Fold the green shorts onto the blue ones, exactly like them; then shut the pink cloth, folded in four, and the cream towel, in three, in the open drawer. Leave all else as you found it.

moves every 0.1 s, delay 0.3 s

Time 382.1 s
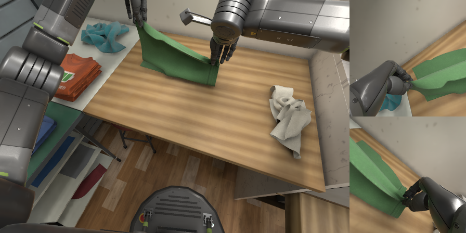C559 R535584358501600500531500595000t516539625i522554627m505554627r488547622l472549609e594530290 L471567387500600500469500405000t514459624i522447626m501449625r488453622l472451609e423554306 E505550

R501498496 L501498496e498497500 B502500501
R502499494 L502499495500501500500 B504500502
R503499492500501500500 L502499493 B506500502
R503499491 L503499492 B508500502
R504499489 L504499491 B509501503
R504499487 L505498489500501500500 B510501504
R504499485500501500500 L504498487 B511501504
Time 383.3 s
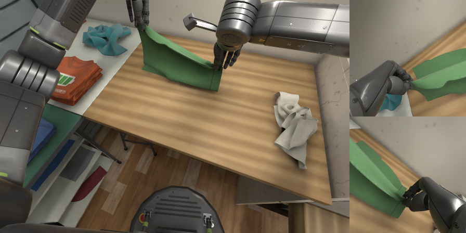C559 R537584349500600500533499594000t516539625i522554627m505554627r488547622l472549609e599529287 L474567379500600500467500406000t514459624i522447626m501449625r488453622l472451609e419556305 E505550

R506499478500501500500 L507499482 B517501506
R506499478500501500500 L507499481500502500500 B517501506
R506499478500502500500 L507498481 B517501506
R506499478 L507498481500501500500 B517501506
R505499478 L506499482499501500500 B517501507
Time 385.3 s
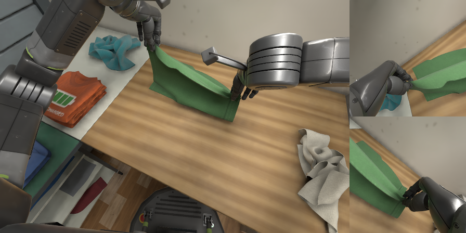C559 R545585318500600500540500592000t516539625i522554627m505554627r488547622l472549609e612527276 L484567353500600500461500408000t514459624i522447626m501449625r488453622l472451609e414561303 E505550

hold
hold
hold
hold
R500500500 L500501499
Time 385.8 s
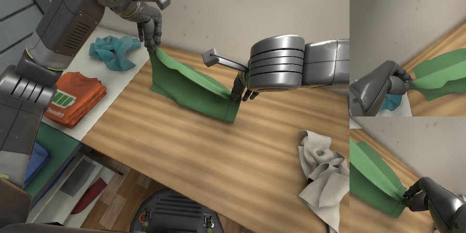C558 R545584317500600500540500592000t516539625i522554627m505554627r488547622l472549609e612527276 L484567352500600500460500408000t514459624i522447626m501449625r488453622l472451609e415562303 E505550

R500501501 L500504499
R500503502 L500509499
R500504503 L499513499
R501506505 L500517500
R502506506 L500519501
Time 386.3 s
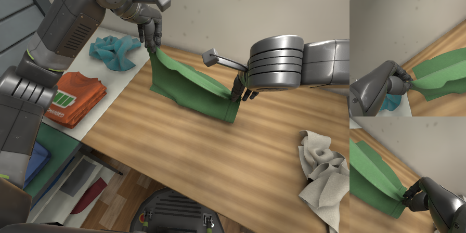C558 R545585318500600500540500592000t516539625i522554627m505554627r488547622l472549609e612527276 L485569352500600500460500408000t514459624i522447626m501449625r488453622l472451609e414563302 E505550

R502507506498500501500 L502519503499499500500
R502507505 L502519505498499501500
R502506504497500501500 L505517508497500501500
R503506504497500501500 L505516511
R503505505497500502500 L506515513498500501500
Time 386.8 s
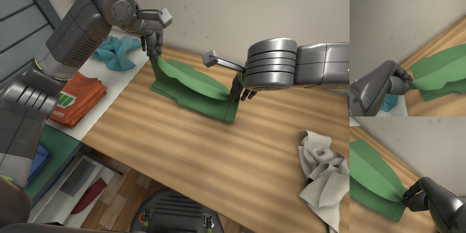C559 R546589321499600498539502592000t516539625i522554627m505554627r488547622l472549609e612529276 L485578354500600499461499408000t514459624i522447626m501449625r488453622l472451609e414567301 E505550

R502506504497500502500 L506515515498500501500
R502506504 L507515515497500501500
R502507504498500501500 L507514514498500501500
R502507505498500501500 L506513513498500501500
R502506505497500501500 L505513513498500501500
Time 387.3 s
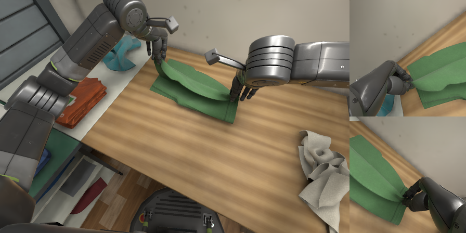C559 R547592323497600493539508592000t516539625i522554627m505554627r488547622l472549609e613532276 L488586360498600494460494408000t514459624i522447626m501449625r488453622l472451609e419569302 E505550

R502507504497500501500 L506513514497500501500
R502507504497500501500 L506513514497500501500
R502507504498500501500 L506513514498500502500
R502507504498500501500 L506513514498500502500
R502507504498500501500 L506513514498500501500
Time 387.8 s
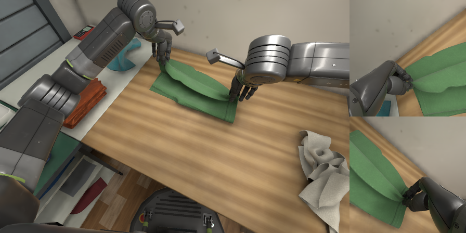C559 R548596325495599489539512591000t516539625i522554627m505554627r488547622l472549609e613534276 L491593367496599489460489409000t514459624i522447626m501449625r488453622l472451609e425569304 E505550

R501508503498500501500 L506512514498500501500
R501507503498500501500 L505511512498500501500i496528485
R501506502 L504508510498500501500
R501503502499500501500 L502505507
L501503505
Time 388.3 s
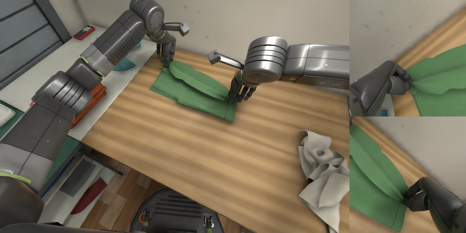C559 R549600328493599485539516591000t516539625i522554627m505554627r488547622l472549609e613536277 L494600374493599485461483410000t514459624i522447626m501449625r488453622l472451609e433569306 E505550

R500500500
hold
hold
hold
hold
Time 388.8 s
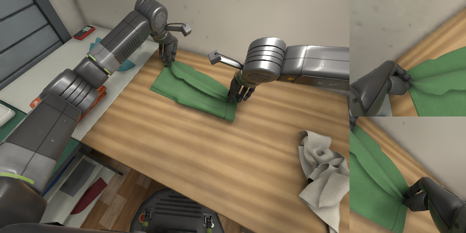C559 R549601328493598484539517591000t516539625i522554627m505554627r488547622l472549609e613537277 L495601376493599484461483410000t514459624i522447626m501449625r488453622l472451609e435568306 E505550

R500499500i496471486m500484492 L499499500t507455473i496528486m504513493
R500499501t503533483i497483492m499493495r499508501l498507501 L500499501t505469484i498516492m503505496r499492501l498493501
R501499502t500502497i499505499m499511499r499520501l498519502 L501499502t502501498i499493499m502487500r499479502l497483502
Rt500479499i500522499m499519499r499527500l499526501 L501499503t500523500i499479500m501479500r499473501l500472500
R501498502t500473499i502521499m501524499r500519499l502524499 L501499503t499529500i496476499m501477500r500477499
R501498502t500474500i501520498m500516500r501510499 L501498502t499525500i497480499m501482500r501488498l502487499
R501498503t500490500i501508499m500507500r501507499 L501498501500500500500t500510500i498491499m501491500r501495498l501494499
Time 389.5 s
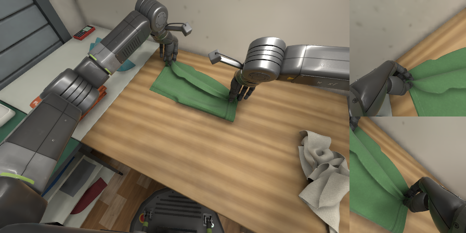C559 R550601329493598484539517590011t516537624i520562626m504563625r486565623l470566611e613537277 L495601377493599484461483410009t516462623i523440626m503438625r486434624l470434611e436568306 E505550

R500499502t500499501i500502500l501502499 L500499502t500502500i499498500m500497500
R500499502 L501499502r500499500
R500499502t500502500 L501498502t500499500
R501499502i500499500 L501498502
R501499502 L500499502
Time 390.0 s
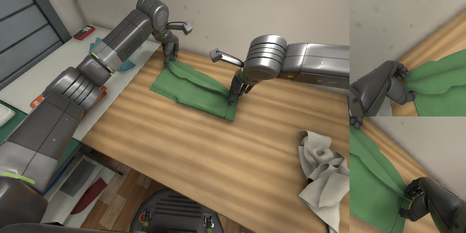C559 R550601331493598484539517591049t515515625i521579625m504579625r487579621l473581609e613537277 L496601378493598484461483410049t515486624i521422625m504421625r487421621l472420609e438567307 E505550

R501499502 L500499502
R501499502 L500499502
R500499502 L501499502
R500499502 L501499502
R500498502 L501498502
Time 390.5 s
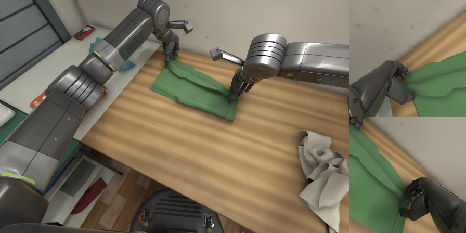C559 R551601332493598484539517591048t515516624i521578625m504578625r487579621l473581609e613537277 L496601380493598484461483410049t515485624i521422625m504421625r487421622l472420609e440566307 E505550

R501498502 L501498502
R501498502 L501499501
R501499502 L501499501
hold
hold
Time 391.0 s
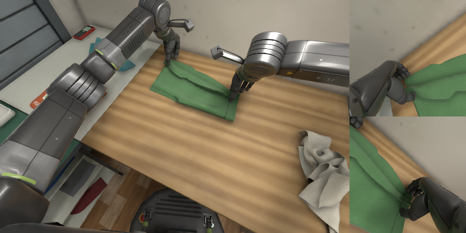C559 R552601333493598484539517591048t515516624i521578625m504578625r487579621l473581609e613537277 L497601381493598484461483410049t515485624i521422625m504421625r487421622l472420609e441565307 E505550

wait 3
L498499500
R498498499
hold
hold
R499499499
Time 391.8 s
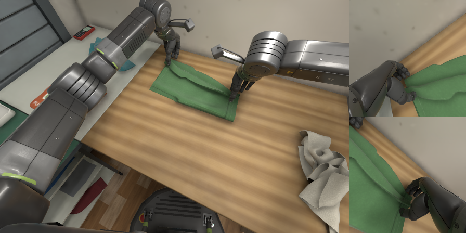C559 R552601334493598484539517591048t515516624i521578625m504578625r487579621l473581609e613537277 L497601382493598484461483410049t515485624i521422625m504421625r487421622l472420609e442565308 E505550

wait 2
R499499500501500499500
R499499500502500499500 L499499498502500499500
R499499501503500498500 L500499499503500499500
R499499502505500498500 L500499499505500498500
R499499504507500496500 L501498500506500497500
R499500505508500496500 L501499500508500496500
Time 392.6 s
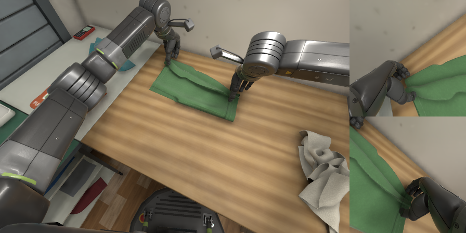C559 R551601334493599486539516591048t515516624i521578625m504578625r487579621l473581609e612537277 L497601381494599486461484409049t515485624i521422625m504421625r487421622l472420609e441566307 E505550

R499500506509501496500 L501498501508500496500
R499499506509501496500 L502499501508500496500
R499499507508500496500 L502498501508500497500e491505497
R499499508507500497500 L502499501507500497500
R500499509506500498500 L503499502506500498500
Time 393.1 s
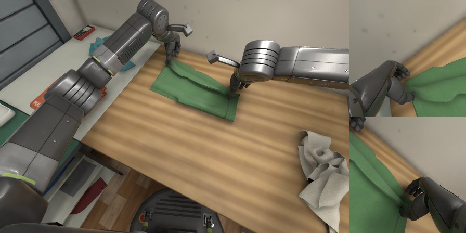C559 R552602337499600498540503592048t515516624i521578625m504578625r487579621l473581609e611537279 L498601383499600496460496408049t515485624i521422625m504421625r487421622l472420609e436570306 E505550

R500498510505500498500 L504499503505500498500
R500498511504500498500 L504498504505500498500
R500498512504500498500 L504499504505500498500
R500498513504500498500 L504499505505500498500
R500498513505500498500 L505499505505500498500
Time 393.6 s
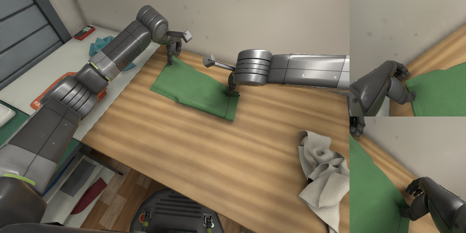C558 R552602343504600508540491591048t515515624i521578625m504578625r487579621l473581609e609538280 L500601385503600508460508409049t515485624i521422625m504421625r487421622l472420609e434572305 E505550

R500499512504500498500 L505498505504500498500
R500499509503500499500e496498503 L504499504503500498500
R500499506502500499500 L503499503
R500498504 L501499501502500499500
R500498502
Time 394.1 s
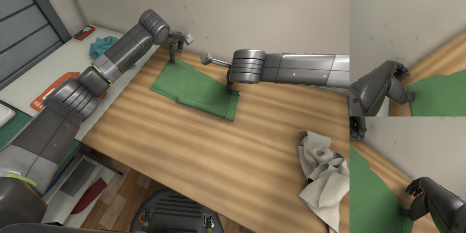C559 R552601348507599514540485591048t515515624i521578625m504578625r487579621l473581609e607538282 L502601387506599514461515409049t515485624i521422625m504421625r487421622l472420609e435573304 E505550

R500498501501500500500 L500498499
hold
hold
hold
R499497498499499500500 L499495498499501501500
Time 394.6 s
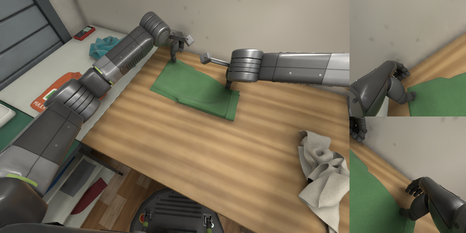C558 R553601351507598516540483590048t515515624i521578625m504578625r487579621l473581609e607538283 L503601388507598516461517410049t515485624i521422625m504421625r487421622l472420609e435574304 E505550

R499493497 L499490497498502501500
R500487496498498501500 L500481495497504501500
R501483494497497502500 L500476492496507502500
R503479492496496502500 L502474487496511503500
R504478490496495502500 L504477483496515503500
R506479487496495501500 L508481478496519503500
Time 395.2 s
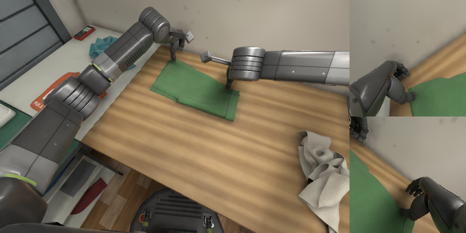C558 R552599350506599514538485591048t515515624i521578625m504578625r487579621l473581609e608536281 L503597387506599513457514411049t515485624i521422625m504421625r487421622l472420609e435570305 E505550

R508482485497494501500 L511483475497520502500
R511484483498494501500 L515485471498521502500
R514485481498494501500 L518486469498521502500
R516486479498495500500 L520488467498521502500
R518487478497495500500 L522490466498521502500
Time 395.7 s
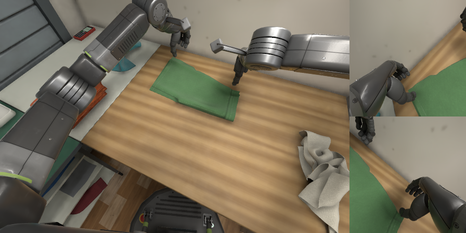C558 R555590344503600508530491595048t515515624i521578625m504578625r487579621l473581609e615532274 L507588378504600506434507425049t515485624i521422625m504421625r487421622l472420609e434566307 E505550

R519488477497494500500 L523492466498520502500
R520488476497494501500 L523494467497520502500
R520489475498494501500 L522496468498520502500
R521490475498494500500 L522498469498521502500e514496503
R520491475498494500500 L522499469499520502500
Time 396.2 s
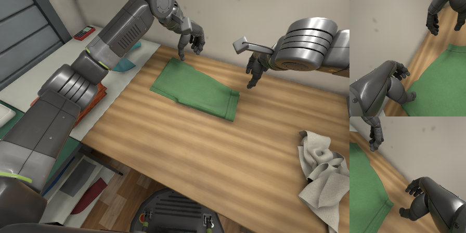C558 R563584334502600505522495598048t515515624i521578625m504578625r487579621l473581609e624531262 L517583363501600502413502451049t515485624i521422625m504421625r487421622l472420609e438565307 E505550

R518492475498494500500 L523500469499520502500
R517492476498494501500 L523502468500520502500
R516493476498494500500 L524504468500520502500
R515493477498493500500 L524506468500519502500
R513494477499491500500 L525507469500519502500
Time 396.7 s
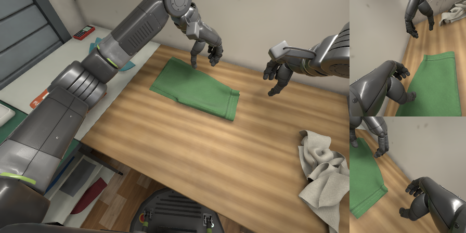C559 R573580323500600502512498599048t515515624i521578625m504578625r487579621l473581609e633533245 L527583348498600500402498482049t515485624i521422625m504421625r487421622l472420609e445564308 E505550

R511495477499490500500 L524508471500519502500
R511495476500490500500 L523510473500520502500
R510495476500490500500 L521511477500519502500e522495498
R510495477500490500500 L519514480500518502500e519491499
R508496480500491500500 L515518485500514501500e514491500
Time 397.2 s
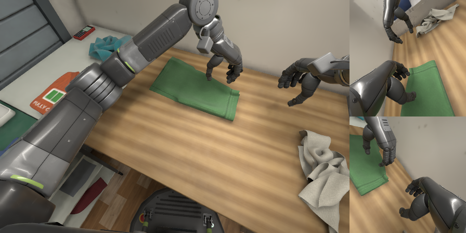C558 R580578312500600500498500600048t515515624i521578625m504578625r487579621l473581609e637538230 L539586334494600502401494514049t515485624i521422625m504421625r487421622l472420609e455565307 E505550

R506498483500493500500 L512522489500510501500e510496499
R504498487500495500500 L507520494500505501500e506498499
R502498491 L504514496500503501500e504498500
L502507497500502500500e502499499
hold
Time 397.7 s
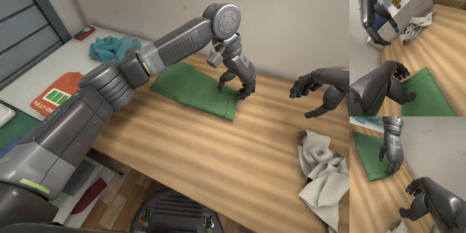C558 R584577303500600500484500599048t515515624i521578625m504578625r487579621l473581609e637542218 L547595327492600503408491538049t515485624i521422625m504421625r487421622l472420609e461562307 E505550

hold
hold
L499500499
L500503499
L501507498
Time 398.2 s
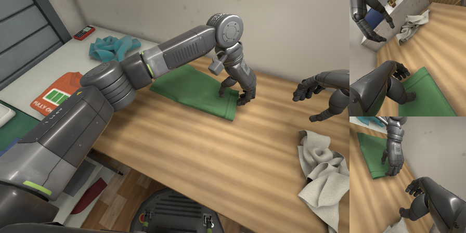C558 R585576301500600500483500599048t515515624i521578625m504578625r487579621l473581609e638543217 L548598326492600503409491540049t515485624i521422625m504421625r487421622l472420609e462562307 E505550

L502510498
L501511498
L500512499
R499499499500499500500 L499511499
L499508500
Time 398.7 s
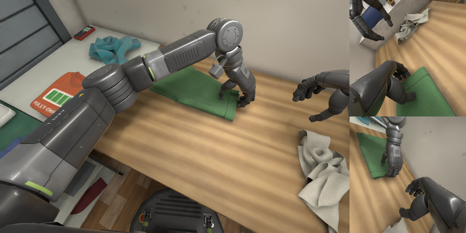C558 R585576301500600500483500599048t515515624i521578625m504578625r487579621l473581609e637543217 L549603325492600503409491540049t515485624i521422625m504421625r487421622l472420609e462564306 E505550

L499505500
L498504500
L498503500
hold
Lm501500500
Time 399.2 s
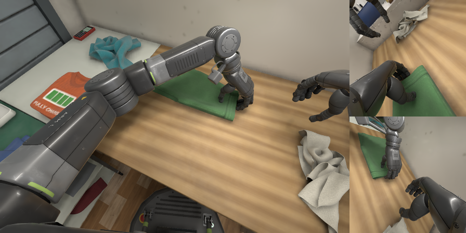C558 R585576301500600500482500598048t515515624i521578625m504578625r487579621l473581609e638543217 L549605326492600503409492540048t515485624i521422625m504421625r487421622l472420609e462566306 E505550

hold
L498502500i500499500
hold
Li500498501m500501501
hold
Lm499501501
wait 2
L498503500500499500500t500495500i500505500m500506500r500505500l501505500
L497503500500499499500
L496502501499500498500t500495500i500506499m500506499r500505500l500505500
L495502501499500498500t500496500i500506499m500506499r500505500l500505500
L495502501t500496500i500506500m500506500r500505500l500505500
